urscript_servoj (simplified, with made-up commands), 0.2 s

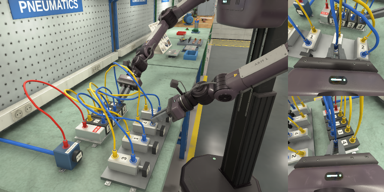R joints 50 28 -88 67 -5 -4 -118, 626 -23 79, 58 57 -58, 70 -71 0, 12. L joints 40 56 -94 95 14 -18 -113, 525 182 80, 73 -35 -59, -43 -90 0, 12. Torso joints 927. Base. Camera 745 836 510, -23 -87 -43, -97 26 0
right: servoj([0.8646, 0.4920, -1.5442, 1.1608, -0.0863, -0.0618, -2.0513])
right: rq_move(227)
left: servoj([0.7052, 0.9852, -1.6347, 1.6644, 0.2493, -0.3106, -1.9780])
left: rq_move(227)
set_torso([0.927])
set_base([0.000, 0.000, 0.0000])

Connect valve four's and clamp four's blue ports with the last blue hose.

right: servoj([0.8609, 0.4648, -1.5532, 1.1127, -0.1074, -0.0666, -2.0466])
right: rq_move(255)
left: servoj([0.7033, 0.9625, -1.6371, 1.6255, 0.2160, -0.3099, -1.9638])
left: rq_move(254)
set_torso([0.926])
set_base([0.000, 0.000, -0.0001])
